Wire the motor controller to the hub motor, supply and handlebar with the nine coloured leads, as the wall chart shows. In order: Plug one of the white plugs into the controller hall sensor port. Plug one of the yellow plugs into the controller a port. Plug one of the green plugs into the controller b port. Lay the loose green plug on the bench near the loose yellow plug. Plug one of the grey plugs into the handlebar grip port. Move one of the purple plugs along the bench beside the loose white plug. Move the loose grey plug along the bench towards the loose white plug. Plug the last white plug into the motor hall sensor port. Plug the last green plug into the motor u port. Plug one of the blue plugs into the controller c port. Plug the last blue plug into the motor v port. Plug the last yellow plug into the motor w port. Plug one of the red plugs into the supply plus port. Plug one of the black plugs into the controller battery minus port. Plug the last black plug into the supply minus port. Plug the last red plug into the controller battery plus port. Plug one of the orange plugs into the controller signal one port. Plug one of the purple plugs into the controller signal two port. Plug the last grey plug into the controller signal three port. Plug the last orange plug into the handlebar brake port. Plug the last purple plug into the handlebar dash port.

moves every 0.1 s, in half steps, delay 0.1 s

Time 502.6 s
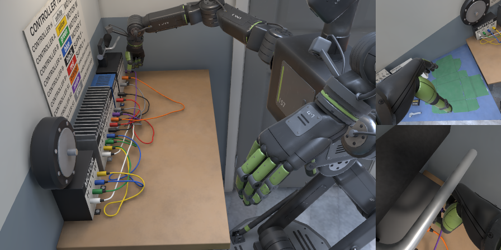C538 R431680566483590460492539592002t517534606i519556608m507545562r490543556l478542551e517613557 L529599342499600501597500525096t515512623i521394624m504394625r487393622l472396602e620578324

R490498501
R488498501500502500500
R486498500500504500500
R486498500500504498500
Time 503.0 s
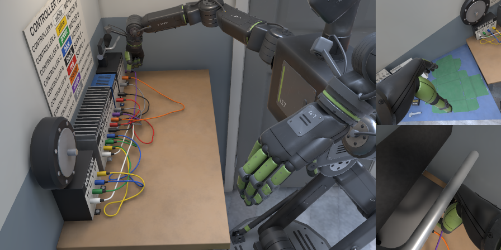C538 R430680566483590460494539592002t515534606i519556608m507545562r490543556l478542551e516613556 L529598341499600501597501525096t515512623i521394624m504394625r487393622l472396602e620578324

R486498500500504498500t503519490i505479482
R484498500500504498500
R482498498500504500500
R482498498500504500500
